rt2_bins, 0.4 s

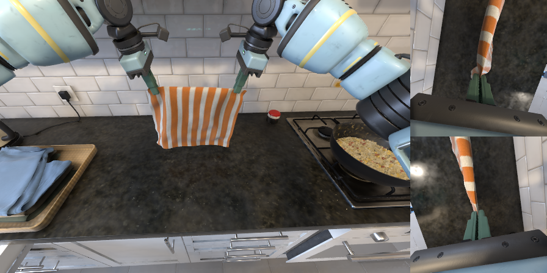R 610 -104 1202, 15 21 -97, 98 6 17, 2. L 595 158 1204, 18 -20 -96, -98 -5 -17, 3. Base. Head 0 42. Camera 143 0 1410, 74 0 -67, 0 -100 0

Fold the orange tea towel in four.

0 140 144 128 132 121 139 255 122 140 125 131 121 139 255 128 128 128 128 128
